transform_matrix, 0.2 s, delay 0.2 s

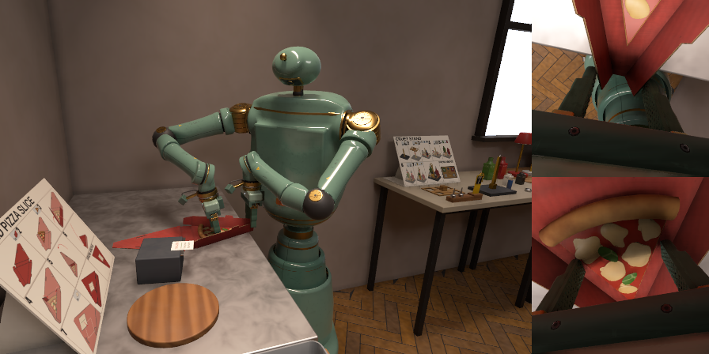R 345 -159 15, -15 13 -98, -64 -77 0, 87. L 248 -77 37, -1 0 -100, -64 -77 0, 53. Base. Camera 1150 512 506, -83 -49 -27, -52 86 3
right matrix: 0.754 -0.640 -0.150 0.345 -0.627 -0.768 0.126 -0.159 -0.196 -0.001 -0.981 0.015; gripper: 0.087
left matrix: 0.767 -0.642 -0.005 0.248 -0.642 -0.767 0.005 -0.077 -0.007 0.000 -1.000 0.037; gripper: 0.053
base: 0.000 0.000 0.000

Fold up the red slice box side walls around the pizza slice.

right matrix: 0.752 -0.640 -0.157 0.343 -0.626 -0.768 0.136 -0.158 -0.208 -0.004 -0.978 0.007; gripper: 0.086
left matrix: 0.765 -0.644 -0.003 0.252 -0.644 -0.765 -0.001 -0.079 -0.002 0.002 -1.000 0.024; gripper: 0.034
